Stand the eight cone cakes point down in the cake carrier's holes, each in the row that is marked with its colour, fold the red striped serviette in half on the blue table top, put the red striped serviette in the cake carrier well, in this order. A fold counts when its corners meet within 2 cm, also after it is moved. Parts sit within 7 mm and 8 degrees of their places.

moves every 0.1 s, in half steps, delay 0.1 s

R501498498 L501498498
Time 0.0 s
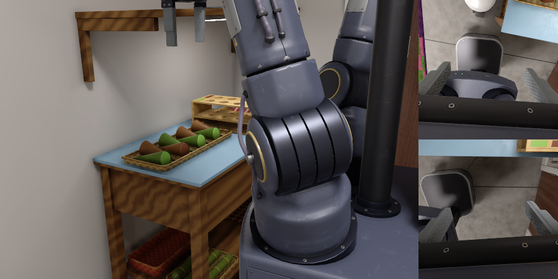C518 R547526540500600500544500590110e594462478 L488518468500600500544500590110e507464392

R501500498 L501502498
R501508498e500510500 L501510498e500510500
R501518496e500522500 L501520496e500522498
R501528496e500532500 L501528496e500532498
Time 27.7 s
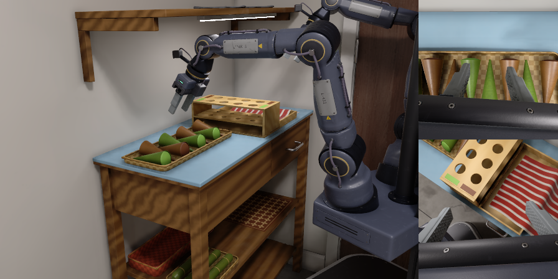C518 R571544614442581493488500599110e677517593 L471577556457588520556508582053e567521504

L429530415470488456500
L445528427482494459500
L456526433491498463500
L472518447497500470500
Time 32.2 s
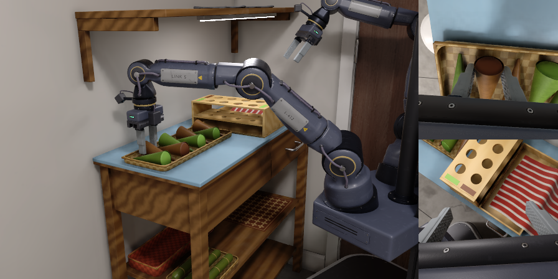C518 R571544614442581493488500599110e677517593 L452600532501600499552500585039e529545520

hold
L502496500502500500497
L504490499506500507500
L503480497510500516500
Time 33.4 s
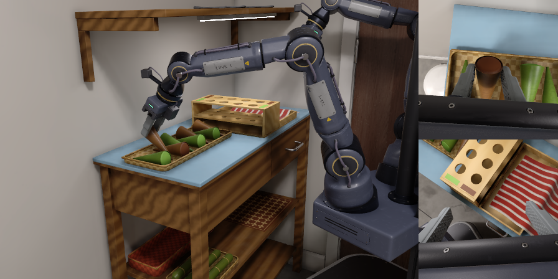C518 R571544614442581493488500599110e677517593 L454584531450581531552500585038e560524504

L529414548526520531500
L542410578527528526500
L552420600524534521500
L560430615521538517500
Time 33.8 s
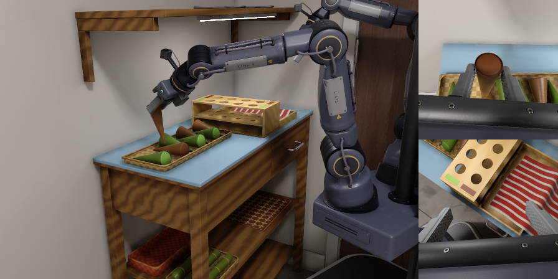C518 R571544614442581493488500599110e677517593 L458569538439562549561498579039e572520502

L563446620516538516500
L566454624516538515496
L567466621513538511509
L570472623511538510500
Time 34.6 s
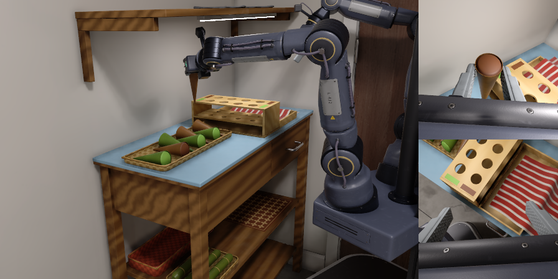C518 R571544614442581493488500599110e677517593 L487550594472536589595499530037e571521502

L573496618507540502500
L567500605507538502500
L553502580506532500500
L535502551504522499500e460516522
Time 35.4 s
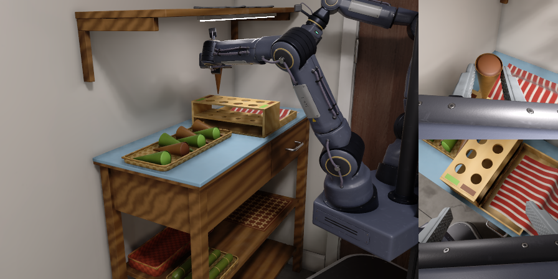C518 R571544614442581493488500599110e677517593 L507550626508529595600500491037e554526512

L501504496496500499500
L500510492491498498500
L502528491491498498500
L502550491492500500500
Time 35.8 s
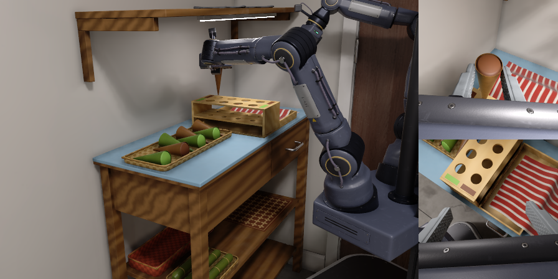C518 R571544614442581493488500599110e677517593 L506551626508532595600499492037e554526512

L500568494
L501574498498500500500
L502568500
L502554500500500500516
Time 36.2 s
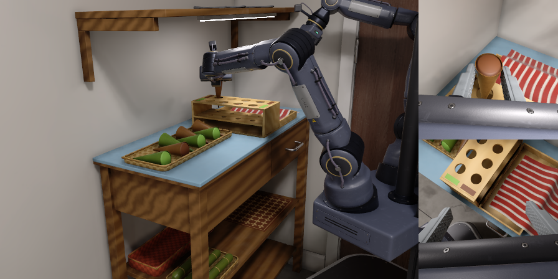C518 R571544614442581493488500599110e677517593 L506564625508535593600499492037e552527512

L502536500
L504520499
hold
L501500498
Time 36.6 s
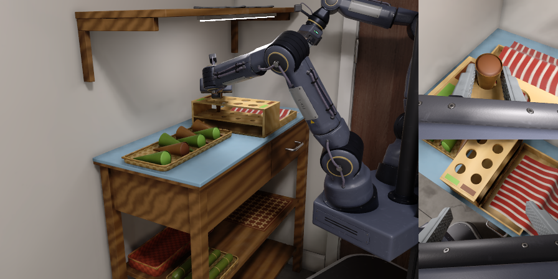C518 R571544614442581493488500599110e677517593 L506573625508535593600499492037e550528513

hold
hold
hold
hold
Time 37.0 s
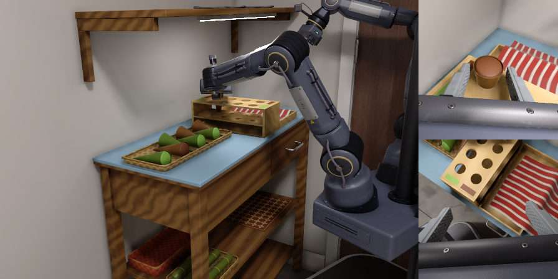C518 R571544614442581493488500599110e677517593 L506573624508535593600499492053e550528513

hold
hold
L502492493
L500482484
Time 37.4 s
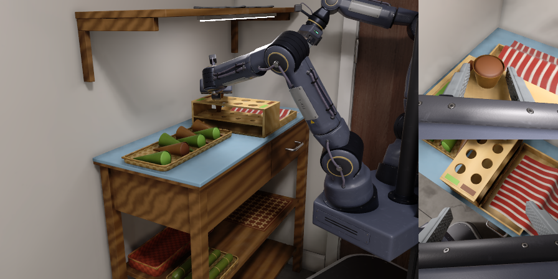C518 R571544614442581493488500599110e677517593 L506573624508535593600499492053e550528513

L498466466498498499500
L495454448495496497500
L482456428488486493500
L466470414476476485500
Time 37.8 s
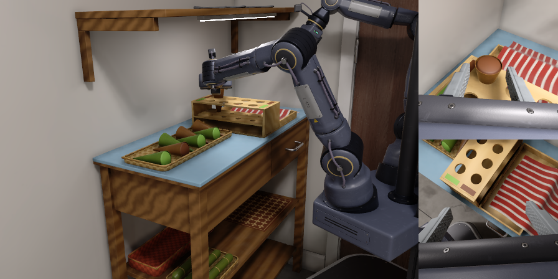C518 R571544614442581493488500599110e677517593 L505567618507537593600497494053e555525509

L449494403463468476500
L436518401453462470500
L432536410447460470500
L434544416445460470500
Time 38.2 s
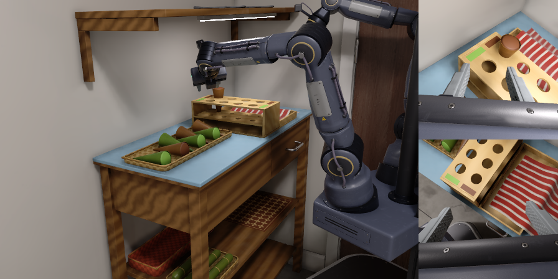C518 R571544614442581493488500599110e677517593 L495566598495558581597483518053e562523506

L442548426446462472500
L448548433444460473500
L457548443442460473500
L467546452444462475500
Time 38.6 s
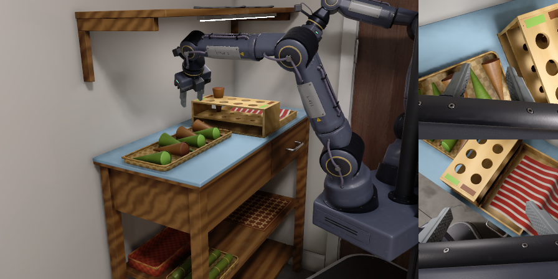C518 R571544614442581493488500599110e677517593 L482576581491587548582479554053e554526512

L478544460445462477500
L486538468449464478500
L495526481461472483500
L501516489475480490500
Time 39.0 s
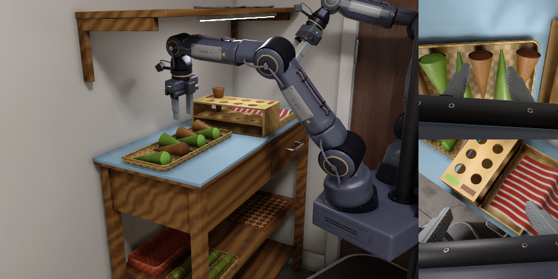C518 R571544614442581493488500599110e677517593 L476585572500600509559493580053e542533526

L503506495489490497500
L501502498496498499500
hold
hold
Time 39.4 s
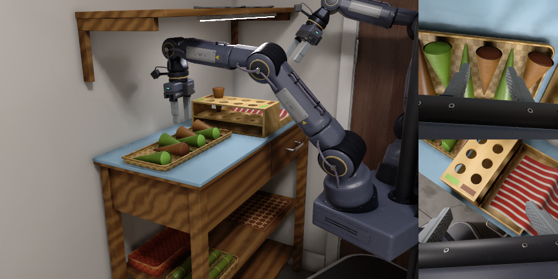C518 R571544614442581493488500599110e677517593 L475587570505600497551500586053e539536531

L504508499
L504522499
L504534499
L504542499
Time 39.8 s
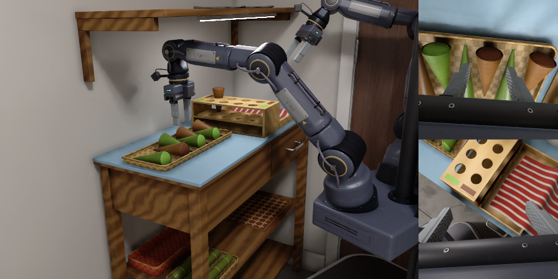C518 R571544614442581493488500599110e677517593 L476590570505600497552500586053e540536531

L504540499
L504534499500500500497
L504524499500500500496
L504516499
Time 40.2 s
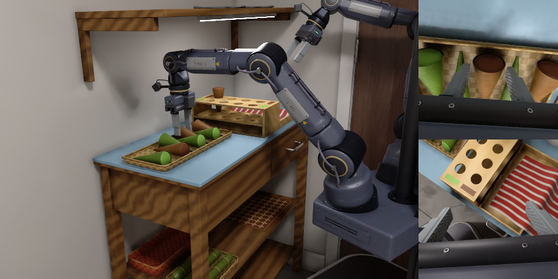C518 R571544614442581493488500599110e677517593 L476598570505600497552500585053e539536530

hold
L502500500500500502497
hold
L502498500500500500497
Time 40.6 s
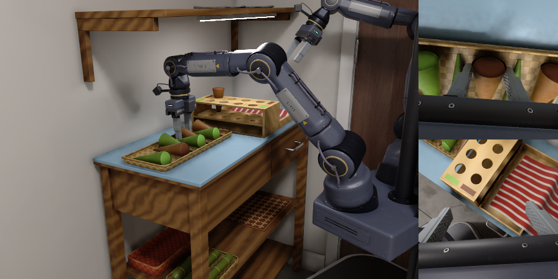C518 R571544614442581493488500599110e677517593 L476601570505600497552500585046e540536530

hold
hold
L502498500500500500497
hold
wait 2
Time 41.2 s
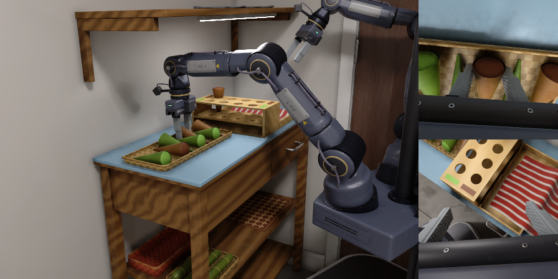C518 R571544614442581493488500599110e677517593 L476601570505600497552500585042e539536530

hold
L502498500500500500497
L502498500500500500496
L502498500500500500509
L502500500500500500497
L502500500500500500496
L502500500500500500509
hold
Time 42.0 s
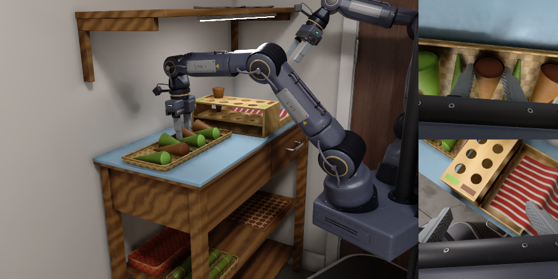C518 R571544614442581493488500599110e677517593 L476601570505600497552500585040e539536530

L502498500500500502509
hold
hold
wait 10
L502490500506500507500
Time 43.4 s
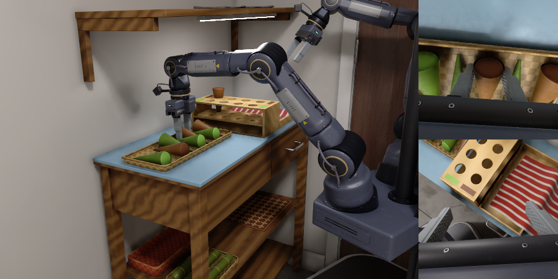C518 R571544614442581493488500599110e677517593 L476601570504600497552500585040e540536530

L504480499510500516500
L505464497517500529500
L505454497524500539500
L506448499528500547500
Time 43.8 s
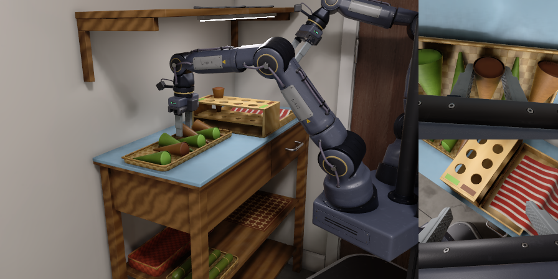C518 R571544614442581493488500599110e677517593 L476597570493600504552500586040e546531524

L506448499529500548500
L503448497528502547500
L504446499530502546500
L511428510531508542500
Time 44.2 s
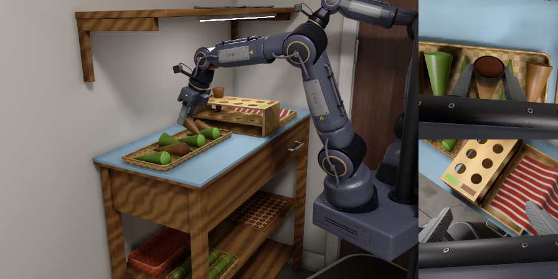C518 R571544614442581493488500599110e677517593 L477587569460588524552500585040e563522509

L520410524530518538500
L534394547531532533500
L550392568532542529500
L569400588531550525500
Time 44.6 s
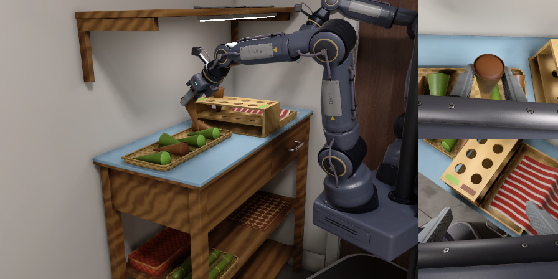C518 R571544614442581493488500599110e677517593 L481569575443566549563497577040e576521497

L580422597528552522500
L589444608525554516500
L596462612520554514500
L598480612515552511500
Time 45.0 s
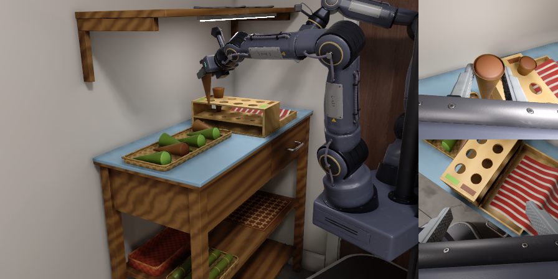C518 R571544614442581493488500599110e677517593 L497552595459543580588496548040e577522493

L591492601513548509500
L573500579510538508500
L550502551505526505500
L527502524502514501500
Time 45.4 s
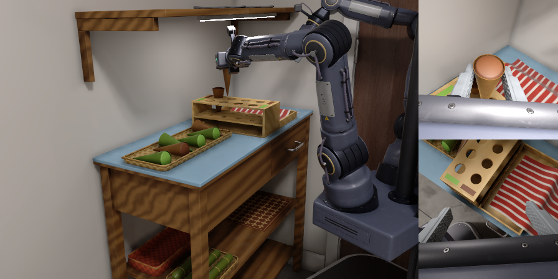C518 R571544614442581493488500599110e677517593 L515550617486533593599500515040e571521500

hold
hold
hold
L501510498498500500500
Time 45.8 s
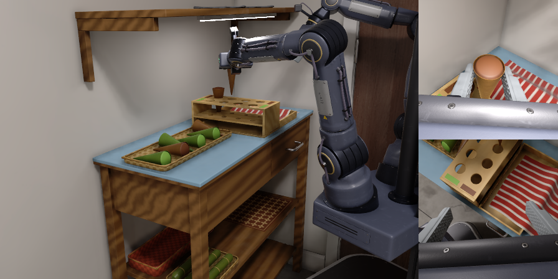C518 R571544614442581493488500599110e677517593 L519550620491532594600500509040e570521502

L501524496496500499500
L501544496
L503560495498500499500
L501566496498498499500
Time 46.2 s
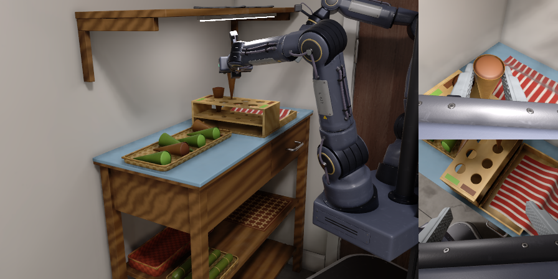C518 R571544614442581493488500599110e677517593 L519556620492534594600500509040e569521503

L501566498
L502560500
L502548500500500500513
L501530498
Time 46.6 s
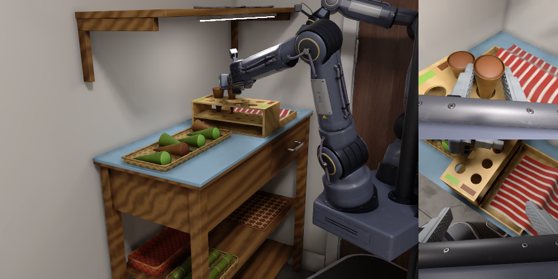C518 R571544614442581493488500599110e677517593 L518570619491535593600499510040e568521506

L501516498
L504508499
hold
L502498500
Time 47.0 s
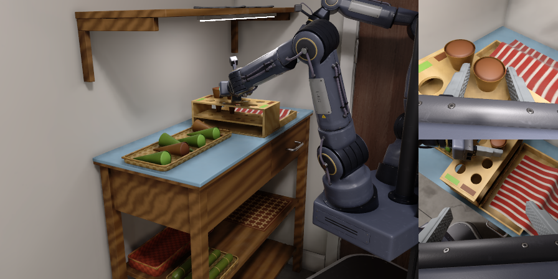C518 R571544614442581493488500599110e677517593 L519575619491535593600499510053e567521508

hold
hold
hold
L502492493
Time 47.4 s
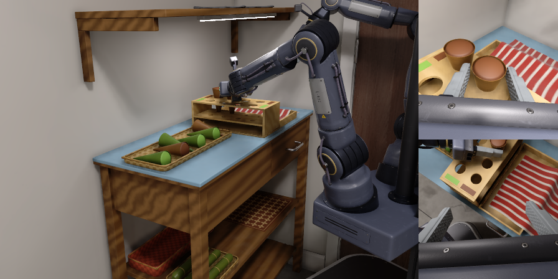C518 R571544614442581493488500599110e677517593 L519575619491535593600499510053e567521508

L502482485
L504466468
L505454453498500500500
L501452440495496495500
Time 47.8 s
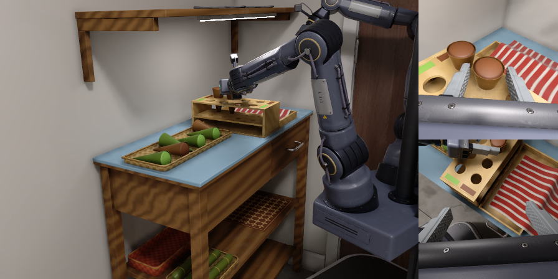C518 R571544614442581493488500599110e677517593 L519573617491535593600499510053e569521504

L497462431489492488500
L488480420479484483500
L477498417470476479500
L468514413463470474500
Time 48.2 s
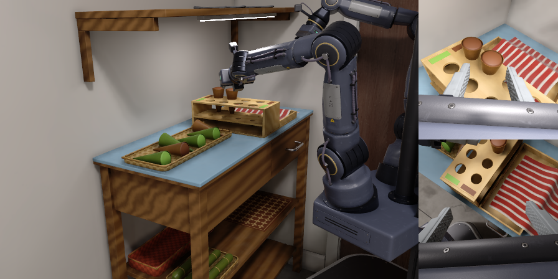C518 R571544614442581493488500599110e677517593 L518564601488543589598493516053e576522492

L464528414456466474500
L461538419452460473500
L463546425450456471500
L466552436450456473500
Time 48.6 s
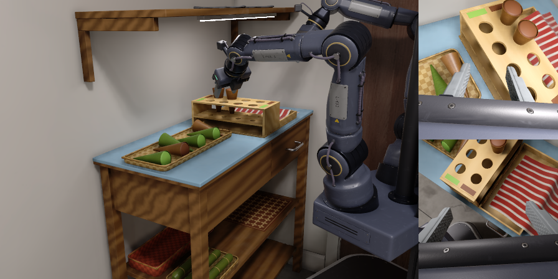C518 R571544614442581493488500599110e677517593 L510569583479571567588484544053e580522491

L469556444451456475500
L477558456453458477500
L483554467455460478500
L490540478465470484500
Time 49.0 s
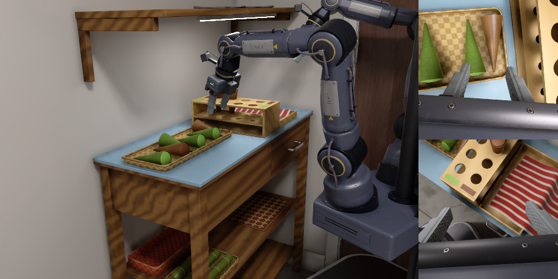C518 R571544614442581493488500599110e677517593 L503581571479593530566491574053e573521500

L497526486479480491500
L500512494491490496500
hold
hold
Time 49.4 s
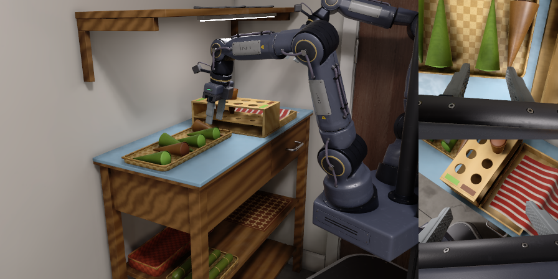C518 R571544614442581493488500599110e677517593 L501587567484598510552500585053e566522506

L502498500500500500500
L502500500
L502508500
L500520500
L497534503
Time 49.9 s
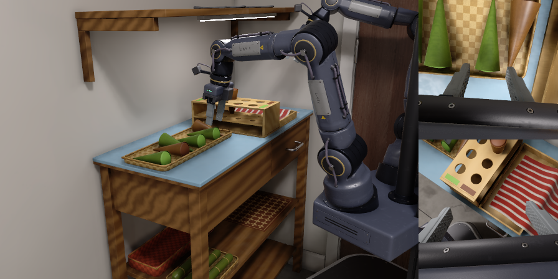C518 R571544614442581493488500599110e677517593 L501589567484598509552500585053e566522506

L495542503
L497542503
L497534503500500500497
L496524501500500500496
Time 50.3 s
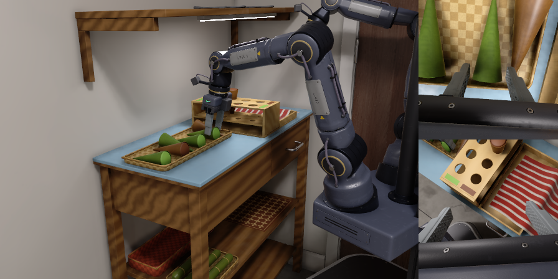C518 R571544614442581493488500599110e677517593 L500598568484598509552500585053e564522508

L498514500
L500506500
L502502500500500500497
hold
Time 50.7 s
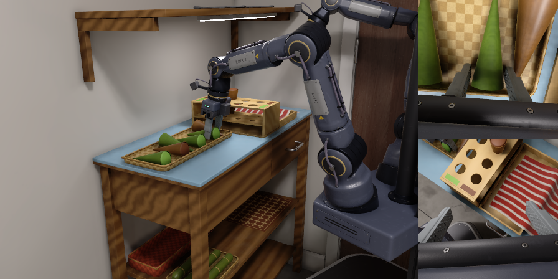C518 R571544614442581493488500599110e677517593 L499601569484598509552500585049e562522509

L502498500500500500497
hold
hold
L502498500500500502497
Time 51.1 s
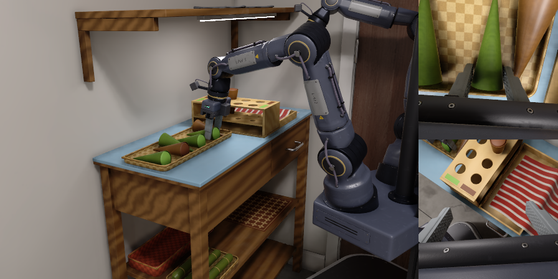C518 R571544614442581493488500599110e677517593 L499601569485598509552500585044e562522510

hold
hold
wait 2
L502498500500500500497
L502498500500500500496
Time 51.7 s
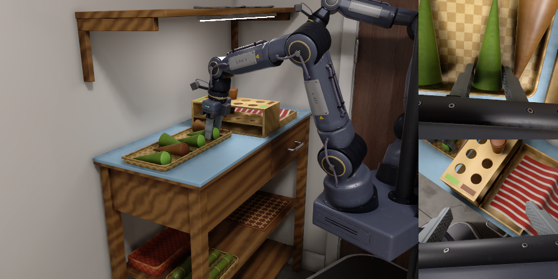C518 R571544614442581493488500599110e677517593 L499601569484598509552500585041e562522509

L502498500500500500509
L502498500500500500497
L502498500500500500496
L502498500500500500509
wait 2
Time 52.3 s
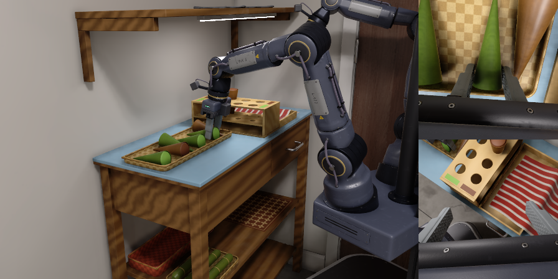C518 R571544614442581493488500599110e677517593 L499601569484598509552500585040e562522509

hold
hold
L502492500498500492500
L502484500496500483500
L500474502495496470500
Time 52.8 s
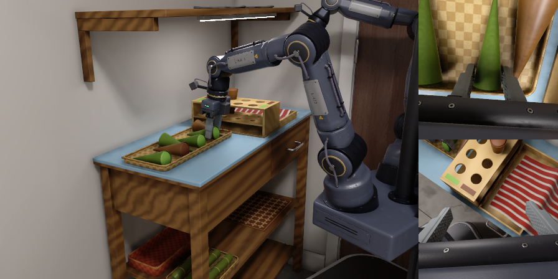C518 R571544614442581493488500599110e677517593 L500600569486599509552500585039e562523510

L500466502496494460500
L500462502501490454500
L501464504507486453500
L501468504509482454500
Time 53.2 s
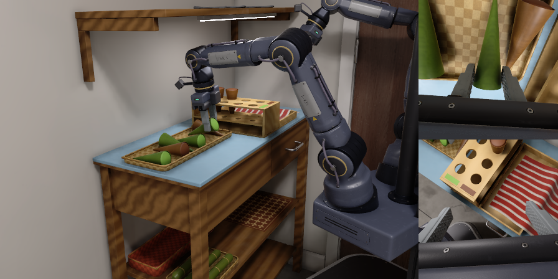C518 R571544614442581493488500599110e677517593 L499593569518598508545485588039e553526517

L501472504514478455500
L501474504516474457500
L502476501516472459500
L503478503517468461500
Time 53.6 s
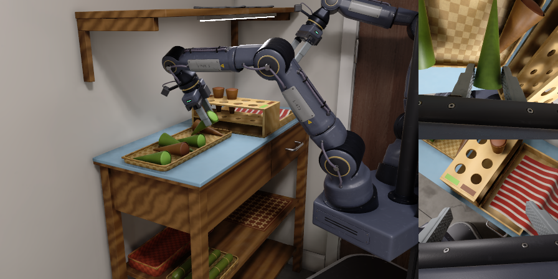C518 R571544614442581493488500599110e677517593 L499587570546586523520464591039e543532522

L501478504516468463500
L501478504516466465500
L501478504516464467500
L501464506513462468500
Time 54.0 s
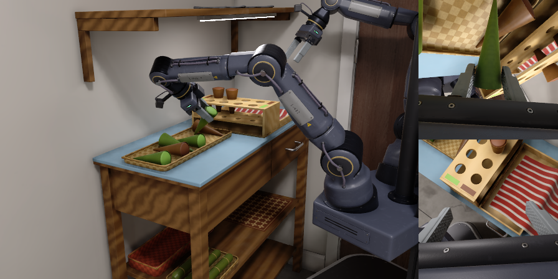C518 R571544614442581493488500599110e677517593 L499583571558569543491453588039e538536519

L502448510509462469500
L503428522504456468500
L503416536500450465500
L501412555497444464500
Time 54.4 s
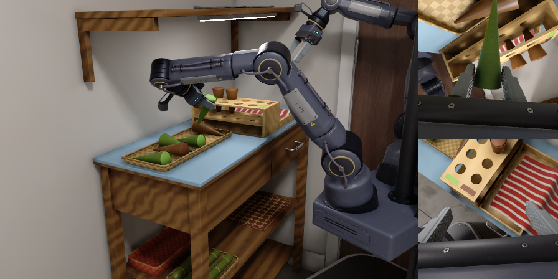C518 R571544614442581493488500599110e677517593 L499570575555550567449456574039e541534515

L500418572497442462500
L500426591496440460500
L500440605495440462500
L501460613494442467500
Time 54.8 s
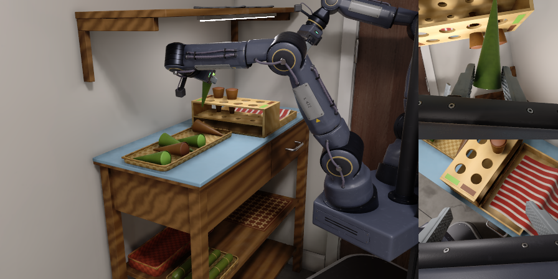C518 R571544614442581493488500599110e677517593 L498554592535539585413478545039e550528513

L503476613493444471500
L505490585493456479500
L505498554493472489500
L505500528497486495500
